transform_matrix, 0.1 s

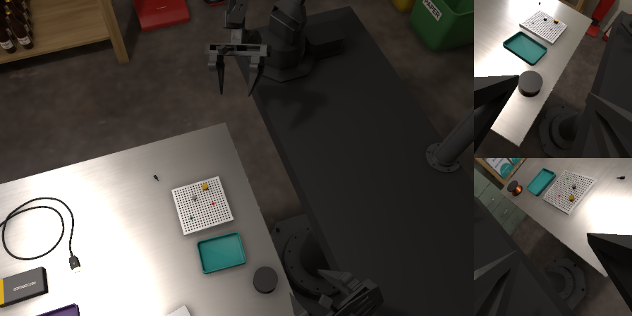R 285 -245 1019, 28 70 -66, 79 -55 -25, 66. L 300 214 1003, 21 -76 -61, -95 -31 6, 66. Camera 482 318 1755, -17 -46 -87, -95 32 1
right matrix: 0.540 0.795 0.277 0.285 0.458 -0.554 0.695 -0.245 0.706 -0.249 -0.663 1.019; gripper: 0.066
left matrix: 0.233 -0.950 0.211 0.300 -0.567 -0.308 -0.764 0.214 0.790 0.058 -0.610 1.003; gripper: 0.066

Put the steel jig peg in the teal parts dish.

right matrix: 0.522 0.808 0.274 0.300 0.489 -0.547 0.680 -0.230 0.699 -0.222 -0.680 1.018; gripper: 0.055
left matrix: 0.230 -0.951 0.208 0.299 -0.572 -0.304 -0.762 0.214 0.788 0.056 -0.614 1.003
